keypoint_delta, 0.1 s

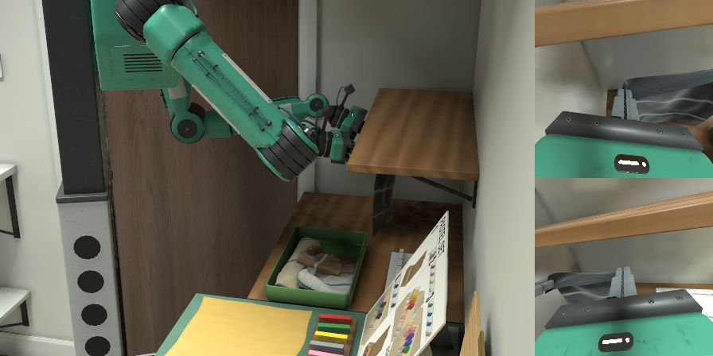R 273 579 1730, 99 14 -1, -1 0 -100, 2. L 323 609 1934, 90 36 -26, -36 26 -90, 2. Base. Camera 1629, 0 35 94, 100 1 0

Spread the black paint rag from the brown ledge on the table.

R514507498501495502500495493 L514508498498500496501497504 B500500500
